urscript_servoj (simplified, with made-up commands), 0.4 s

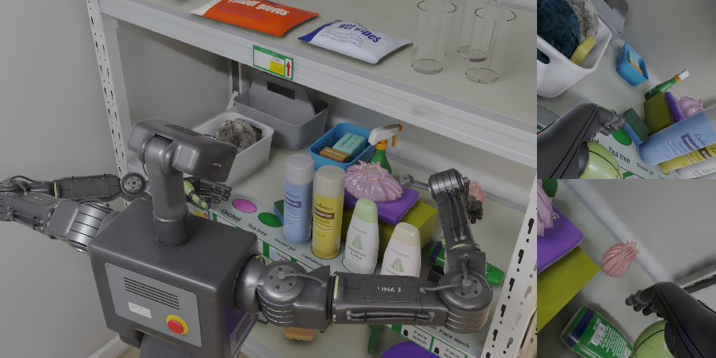R joints 103 76 -94 97 68 -69 33, 520 -461 128, 0 -12 -99, 98 -18 3, 94, tips 15 -8 124, 21 101 126, 4 101 126, -13 101 121, -28 101 104. L joints 36 78 -54 126 124 -12 40, 412 139 111, -4 -99 -17, -98 0 22, 96, tips 15 9 124, 21 -102 125, 4 -102 125, -12 -103 122, -28 -102 103. Torso joints 450. Base. Camera -665 -522 1065, 74 35 -58, 42 -91 -1
right: servoj([1.7997, 1.3192, -1.6444, 1.6967, 1.1858, -1.1991, 0.5824])
right: rq_move(6)
right: set_thumb([0.015, -0.008, 0.124])
right: set_index([0.021, 0.101, 0.126])
right: set_middle([0.004, 0.101, 0.126])
right: set_ring([-0.013, 0.101, 0.121])
right: set_little([-0.028, 0.101, 0.104])
left: servoj([0.6249, 1.3647, -0.9359, 2.1919, 2.1626, -0.2058, 0.7062])
left: rq_move(0)
left: set_thumb([0.015, 0.009, 0.124])
left: set_index([0.021, -0.102, 0.125])
left: set_middle([0.004, -0.102, 0.125])
left: set_ring([-0.012, -0.103, 0.122])
left: set_little([-0.028, -0.102, 0.103])
set_torso([0.450])
set_base([0.000, 0.000, 0.0000])

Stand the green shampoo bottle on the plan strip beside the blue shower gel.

right: servoj([1.7064, 1.2997, -1.6669, 1.5738, 1.1975, -1.0816, 0.5404])
right: set_index([0.021, 0.102, 0.126])
right: set_ring([-0.013, 0.102, 0.121])
right: set_little([-0.028, 0.101, 0.105])
left: servoj([0.6240, 1.3650, -0.9351, 2.1926, 2.1638, -0.2054, 0.7048])
